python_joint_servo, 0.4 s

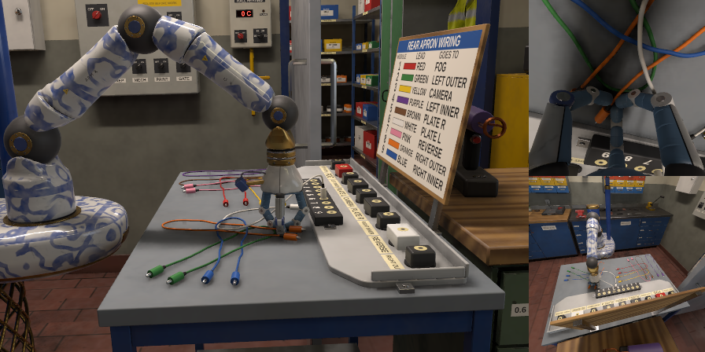R joints 5 43 -4 86 4 51 -91, 587 -71 849, 0 1 -100, 17 99 1, 5, tips 0 -15 132, 5 3 133, -8 4 132. Torso joints 494. Base. Camera 513 -1078 1203, 4 97 -22, 100 -4 -3
arm.servo_j([0.090, 0.756, -0.073, 1.493, 0.074, 0.897, -1.588])
arm.gripper.move(0.005)
arm.move_thumb(0.000, -0.015, 0.132)
arm.move_index(0.005, 0.003, 0.133)
arm.move_middle(-0.008, 0.004, 0.132)
torso.move(0.494)
base.move(0.000, 0.000, 0.000)

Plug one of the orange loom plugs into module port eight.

arm.servo_j([0.090, 0.760, -0.074, 1.490, 0.074, 0.896, -1.587])
arm.gripper.move(0.000)
arm.move_thumb(0.000, -0.013, 0.132)
arm.move_index(0.002, 0.001, 0.131)
arm.move_middle(-0.006, 0.003, 0.131)
